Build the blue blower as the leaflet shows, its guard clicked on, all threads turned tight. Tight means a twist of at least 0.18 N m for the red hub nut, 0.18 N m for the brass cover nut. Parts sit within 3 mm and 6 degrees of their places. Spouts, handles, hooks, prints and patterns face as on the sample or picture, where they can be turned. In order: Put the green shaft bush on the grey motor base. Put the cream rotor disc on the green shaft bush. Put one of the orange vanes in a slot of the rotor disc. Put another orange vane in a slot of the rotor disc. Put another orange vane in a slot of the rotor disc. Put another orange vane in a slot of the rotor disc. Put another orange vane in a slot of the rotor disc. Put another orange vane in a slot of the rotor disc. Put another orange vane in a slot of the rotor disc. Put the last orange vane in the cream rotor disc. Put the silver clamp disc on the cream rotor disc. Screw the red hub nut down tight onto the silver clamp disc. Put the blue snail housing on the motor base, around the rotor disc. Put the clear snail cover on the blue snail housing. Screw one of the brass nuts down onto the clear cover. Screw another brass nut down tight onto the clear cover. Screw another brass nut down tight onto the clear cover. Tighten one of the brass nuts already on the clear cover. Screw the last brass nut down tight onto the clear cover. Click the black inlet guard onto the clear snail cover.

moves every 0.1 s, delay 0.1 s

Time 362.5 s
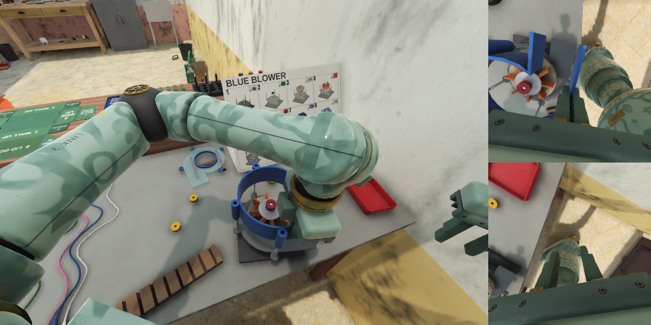C546 R598594285500600499585499447034e637541225 L526594292501600500511500401003e460547320 E515546

L500503499
hold
hold
hold
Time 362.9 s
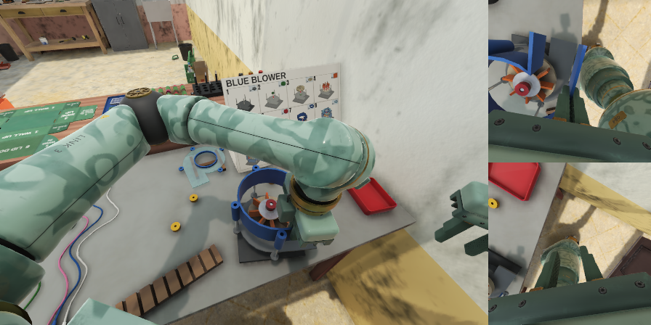C546 R598594285500600499585499447034e637541225 L526596292500600500511500401003e460548320 E515546

L500502500
L500506500
L499511499e500512499
L499515499e500516498
L500520500
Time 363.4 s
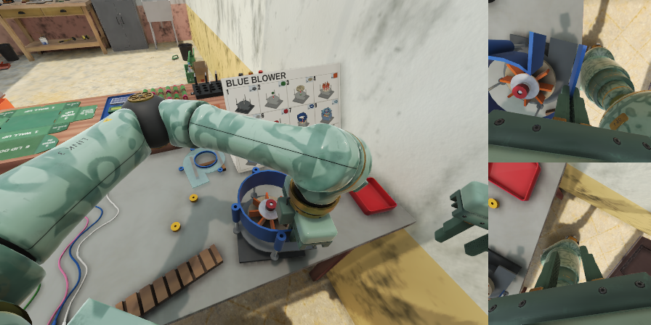C546 R598594285500600499585499447034e637541225 L526599292500600500511500401003e460551320 E515546

L500522500
L499520500
L499517500
L500512499
